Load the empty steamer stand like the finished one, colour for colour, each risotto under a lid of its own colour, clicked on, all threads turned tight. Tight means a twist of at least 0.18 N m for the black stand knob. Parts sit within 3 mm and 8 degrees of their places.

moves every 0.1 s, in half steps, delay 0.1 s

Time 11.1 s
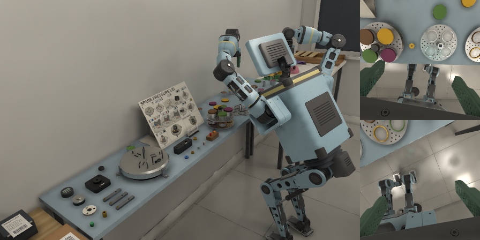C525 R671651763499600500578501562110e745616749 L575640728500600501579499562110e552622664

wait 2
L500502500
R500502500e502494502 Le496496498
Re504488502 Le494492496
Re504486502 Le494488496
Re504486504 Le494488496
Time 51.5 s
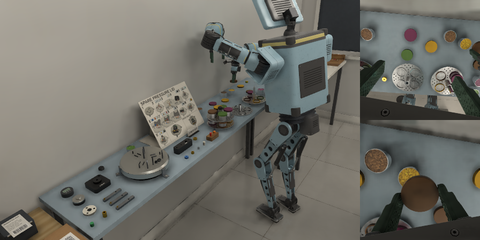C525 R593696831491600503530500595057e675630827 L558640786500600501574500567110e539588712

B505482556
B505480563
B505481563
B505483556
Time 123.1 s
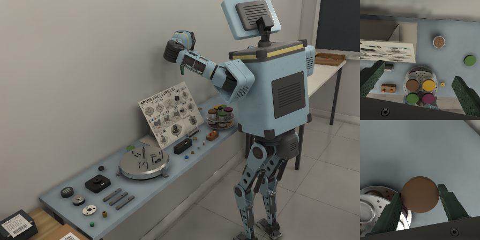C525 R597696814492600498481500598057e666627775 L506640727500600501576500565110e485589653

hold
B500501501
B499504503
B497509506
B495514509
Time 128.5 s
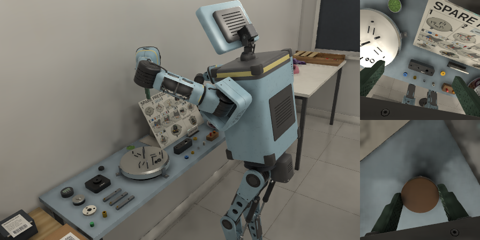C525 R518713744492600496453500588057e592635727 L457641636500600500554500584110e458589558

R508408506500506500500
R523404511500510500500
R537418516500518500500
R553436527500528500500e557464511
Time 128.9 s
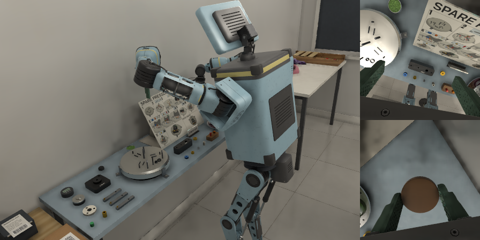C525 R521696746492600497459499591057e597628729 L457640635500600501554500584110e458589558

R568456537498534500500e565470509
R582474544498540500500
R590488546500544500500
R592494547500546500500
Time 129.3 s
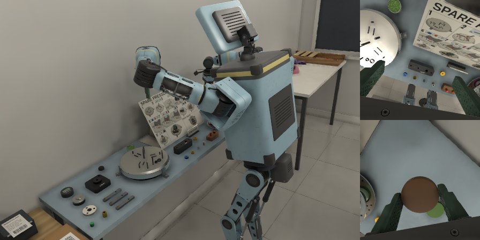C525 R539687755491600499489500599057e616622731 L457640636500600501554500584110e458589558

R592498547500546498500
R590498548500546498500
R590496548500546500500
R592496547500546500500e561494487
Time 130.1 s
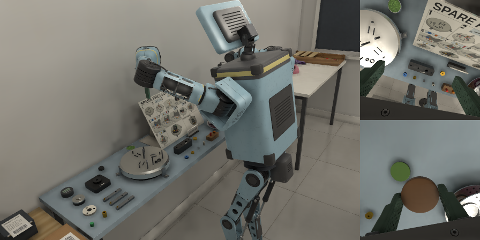C525 R577685775492600505552500585057e641622727 L457640636500600501554500584110e458588558

R592496547500546500500
R592496547502546500500
R592496547502546500500
R592496547500546498500
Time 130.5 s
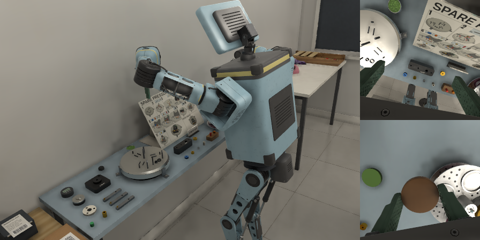C525 R597684785494600507578500562057e649623724 L457640636500600501554500584110e458588558

R590496548500546498500
R580494542500540500500
R570496535502534500500
R551498525502526498500
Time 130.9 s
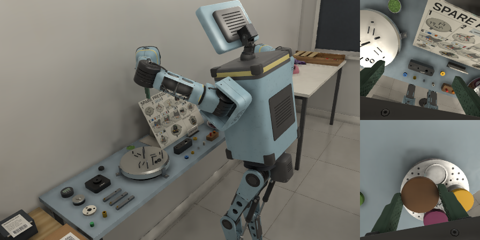C525 R615684795496600508594501534057e652623722 L457640636500600501554500584110e458588558

R533498518500518498500
R516498509
R504498504500502500500
hold
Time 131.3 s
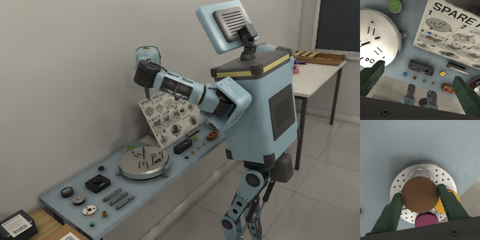C525 R622683798498600508597500524057e652623723 L457640636500600501554500584110e458588558

hold
R500500500
R500508500
R500524500
R500538500
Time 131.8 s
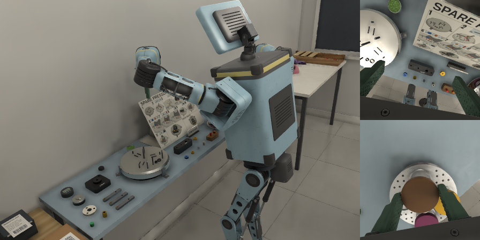C525 R622686798498600508597500524057e652624723 L457640636500600501554500584110e458588558

R500546500e494502502
R502546500
R500536500
R500528498
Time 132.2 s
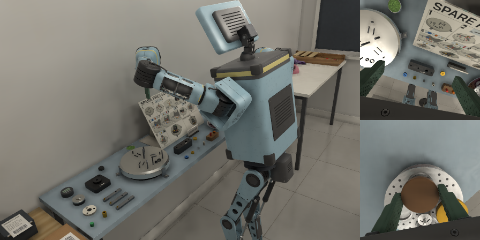C525 R622695798498600508597500524057e650625723 L457640636500600501554500584110e458589558

R500520500
R500514500
R500506500
hold
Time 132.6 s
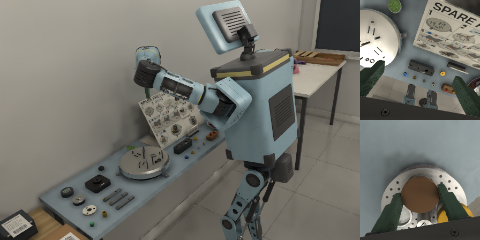C525 R622697798498600509597500524057e650626724 L457640635500600501554500584110e458589558

R500506500500500500500
hold
R500506500500500500515
R500502500
R500500500
hold
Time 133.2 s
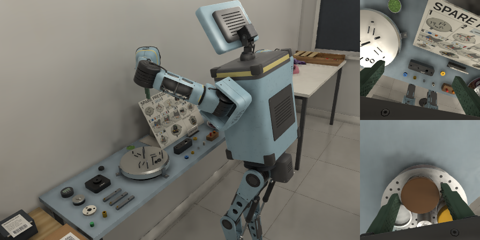C525 R622698798498600508597500524072e650626724 L457640636500600500554500584110e458589558

hold
hold
hold
hold
hold
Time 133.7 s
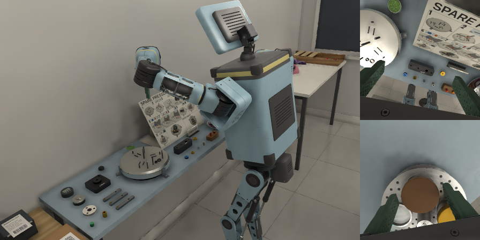C525 R622698798498600509597500524072e650626723 L457640636500600501554500584110e458589558

R498480500
R496458498500502500500
R488438493500504500500
R477432487500506500500
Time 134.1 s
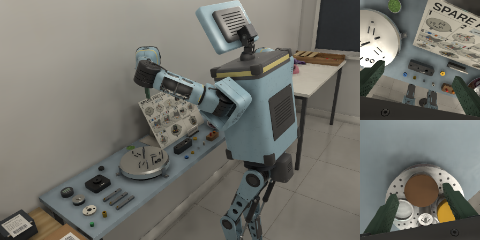C525 R621690798498600509597500522072e652624723 L457640636500600501554500584110e458589558

R463444478500510500500
R446468469500514500500
R428496460500518498500
R413520450500522500504
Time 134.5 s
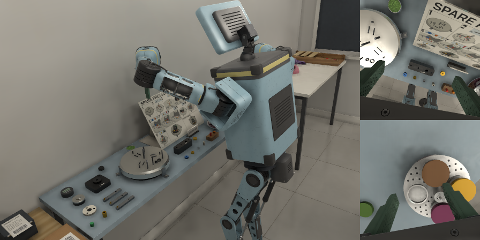C525 R612682792498600509599500514072e653623722 L457640636500600501554500584110e458589558

R407538445500524500500
R405546445500524500500e469500514
R403548443500524500500e459500518
R403546445500524502500e453504518
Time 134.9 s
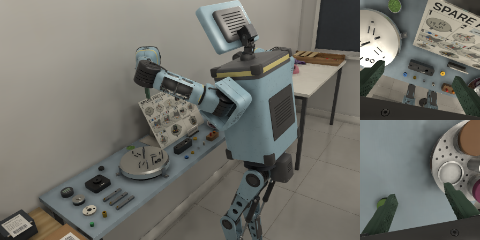C525 R591690781501600509600500497076e649623724 L457640636500600501554500584110e458589558

R405550443500524500500e445510519
R405548447500524502500e441510517
R418554452500522502500e437514517
R434552461500518500500
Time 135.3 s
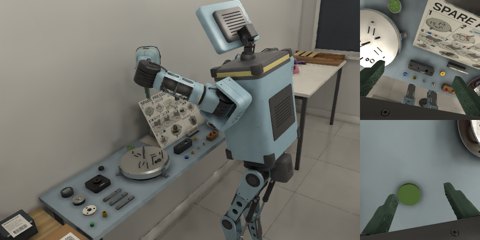C525 R571701769502600509598500479076e637625728 L457640636500600501554500584110e458588558

R459546474500512500500
R477538487
R494522494
R498506498
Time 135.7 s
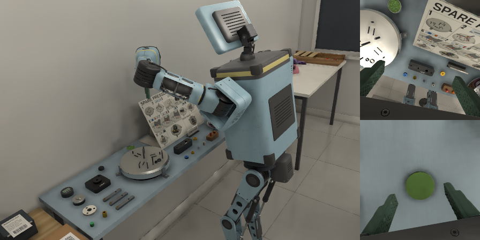C525 R563710764503600508596500472076e628628730 L457640636500600501554500584110e458589558

hold
hold
R500518500
R500536502
R500544500
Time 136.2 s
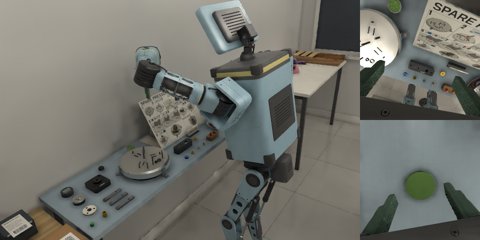C525 R563711764502600508596500472076e627629730 L457640636500600501554500584110e458589558

R500540500
R500530500
R500518500
hold
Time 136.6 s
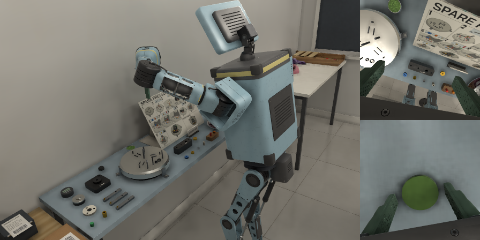C525 R563720764503600508596500472076e625633730 L457640636500600501554500584110e458589558

R500502500
R500500500500502500471
hold
hold
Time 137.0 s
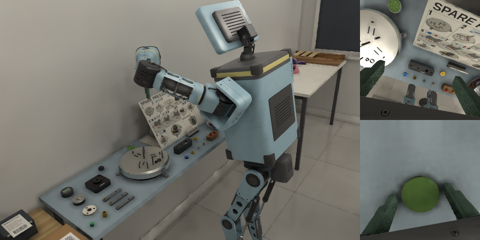C525 R563721764503600508596500471061e624633730 L457640636500600501554500584110e458589558

hold
hold
hold
R500480500
R500458498
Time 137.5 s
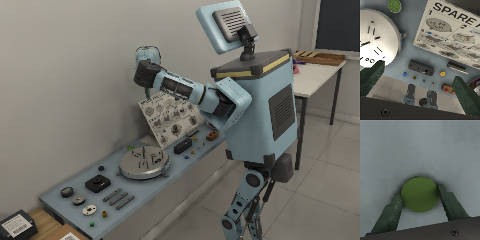C525 R563721764503600508596500471057e624633730 L457640636500600501554500584110e458589558

R498432492e518468501
R493414484500502500500e520462499
R491394474500506500500e520460499
R486384463500506500500
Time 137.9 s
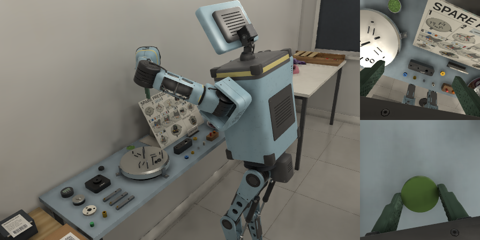C525 R562704761502600509595501470057e629625730 L457640636500600501554500584110e458588558

R486388453498508498500
R484388451500510498500
R484400455500508500500
R486416459500506500500
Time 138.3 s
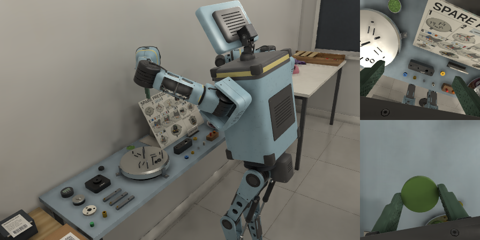C525 R559682753503600509594500465057e631620729 L457640636500600500554500584110e458589558

R490438468498506500500e494474498
R493458478
R496478490500502500500
hold
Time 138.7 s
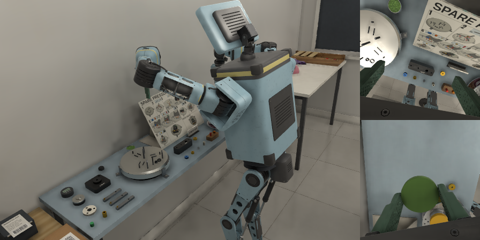C525 R557668746503600508592501462057e631615729 L457640636500600501554500584110e458588558

hold
hold
hold
B500502502
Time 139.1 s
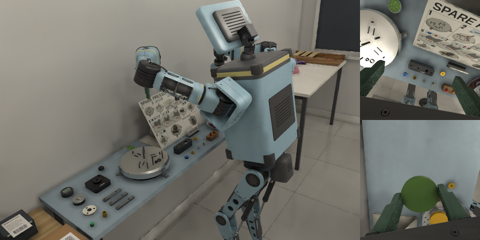C525 R556667745503600508592500461057e631614729 L457640636500600500554500584110e458588558

B499506506
B499510511
B499514516
B498517520
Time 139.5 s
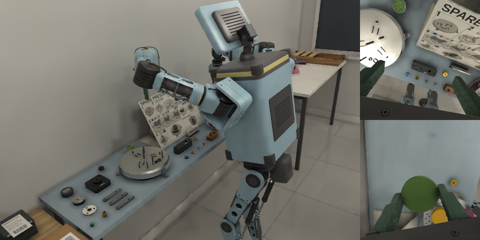C525 R552667742503600508593500463057e627614728 L454640631500600500552500586110e458588554

B498521523
B497524527
B497527530
B496530534
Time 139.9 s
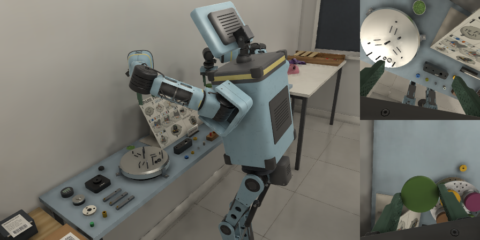C525 R535667732502600508596500471057e613614724 L447640613500600500545500589110e456588539

B496533536
B496534539
B496536540
B495537542
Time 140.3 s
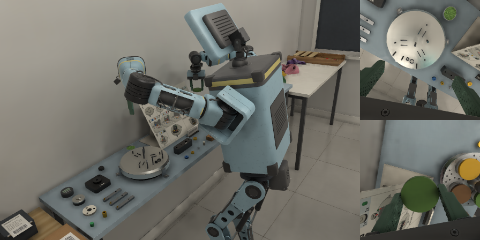C525 R510667711501600509599500483057e586614712 L437640582500600500533500594110e456588507

B495538542
B495538543
B495538543
B495537542
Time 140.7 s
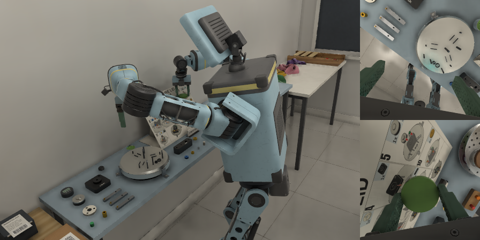C525 R489667690500600509600500494057e568614702 L432640554500600501523500597110e458588485

B495537541
B495535540
B496533538
B496531535
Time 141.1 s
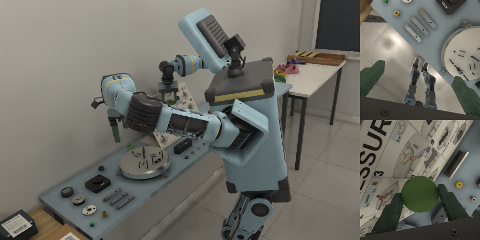C525 R470667665499600509600500507057e546614686 L430640522500600501510499599110e465588457

B497529532
B497526529
B497523526
B498520522
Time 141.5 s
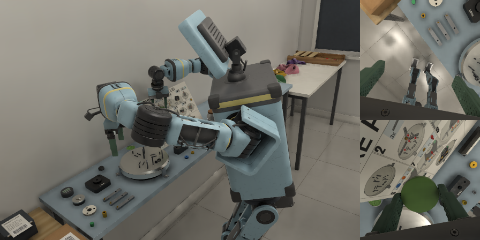C525 R456667642498600509599500517057e528614669 L431640496500600501500499600110e474588432

B499516518
B499512513
B499508509
B499504505
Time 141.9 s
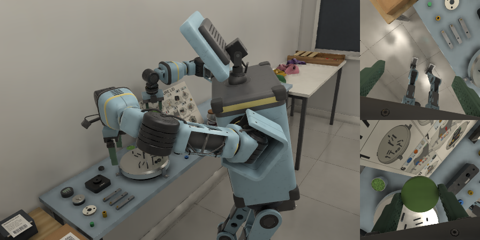C525 R452667633498600509598500521057e522614663 L432640486500600501496499600110e478588424

hold
hold
hold
hold
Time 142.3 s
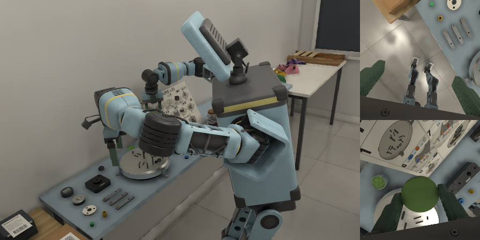C525 R451667632498600508598501521057e521614661 L433640485500600500495500600110e479588422

hold
hold
hold
R498502500
R488510497500502500500
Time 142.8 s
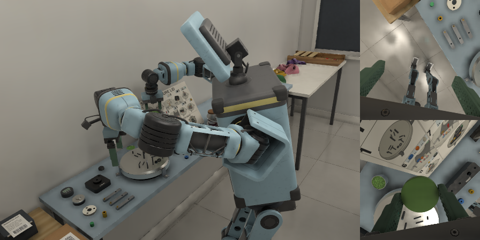C525 R451667632498600508598500521057e521614661 L433640485500600500495500600110e479588422

R474520493
R455532490500504498500
R441544485500508500500
R427554482500510500500
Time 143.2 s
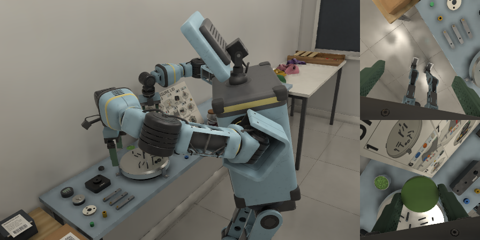C525 R444673630499600508598500519057e513616657 L433640485499600500495500600110e479588422

R419560478500508500500
R415564478500508502500e425522442
R417564478502510502500e429524437
R425556482502510502500e437528437
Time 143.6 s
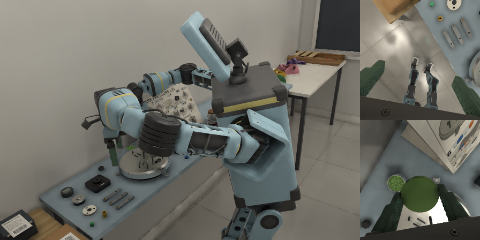C525 R429684626500600508599499513057e501620648 L433640485500600500495500600110e479588422

R439550483500506502500e449530442
R453532488500504502500
R470524492500504502500
R484514497
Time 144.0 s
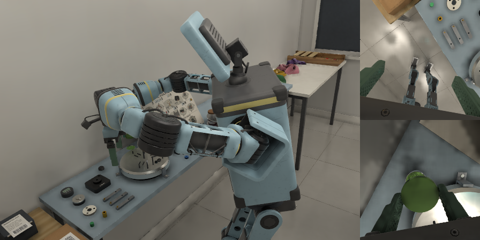C525 R415695623500600509600499507057e488626634 L433640485499600500495500600110e479588422

hold
hold
hold
R502518500
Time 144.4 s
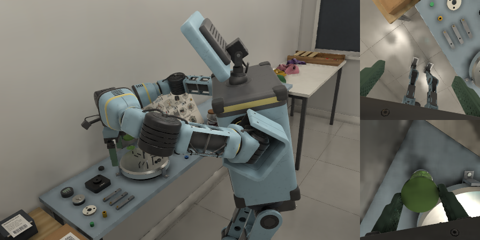C525 R413696622499600509600500506057e488627633 L433640485500600500495500600110e479588422

R502538500
R502554500
R502556500
R500550500
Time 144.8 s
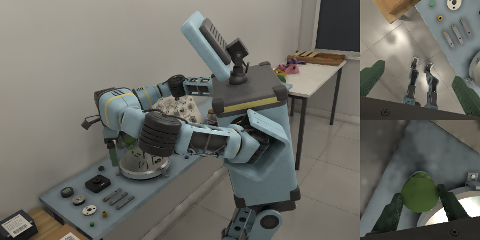C525 R414703622500600509600500506057e487631633 L433640485500600500495500600110e479588422

R500540500
R500530500
R500524500
R500518500
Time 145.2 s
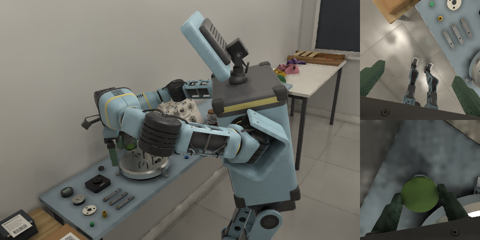C525 R414712622499600509600500506057e487636631 L433640485500600500495500600110e479588422

R502520500
R502522498
R502524498
hold
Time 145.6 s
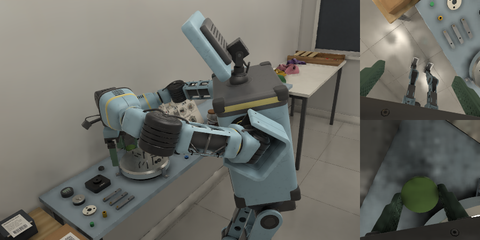C525 R414713623499600509600501506057e487637630 L433640485500600500495500600110e479588422

hold
R502524498
hold
R502520498
R502504498e498494502
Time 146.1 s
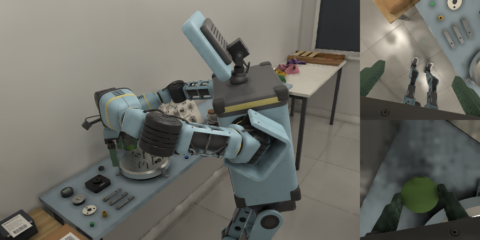C525 R414714623499600509600501505057e487637630 L433641485500600500495500600110e479588422

R502480498e500480508
R502442498e505466516
R502404500500502500500e509450524
R516390501500506500500e518442531
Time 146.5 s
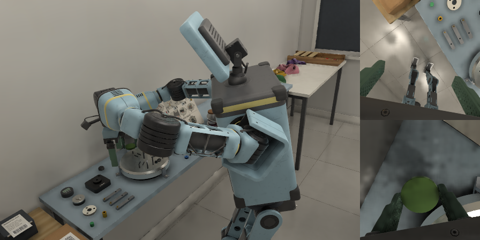C525 R414709622499600509600500506057e487633632 L432640485500600500495500600110e479588422

R528386505500512498500e526440537
R540384508500520500500e536440544
R559398509500526500500e544450548
R573410510500532500500e555458553
